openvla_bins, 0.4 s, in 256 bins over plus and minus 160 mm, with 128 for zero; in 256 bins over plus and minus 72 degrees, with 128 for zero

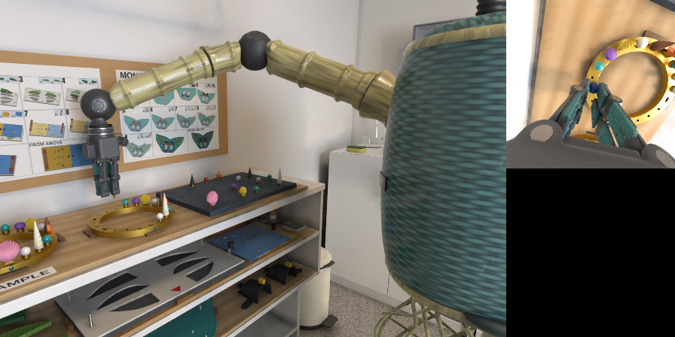R -410 56 910, 1 98 21, 76 13 -64, 15. Base. Camera 1162, 0 -98 -21

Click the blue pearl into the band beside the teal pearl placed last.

127 133 129 128 128 128 1 128 128 128
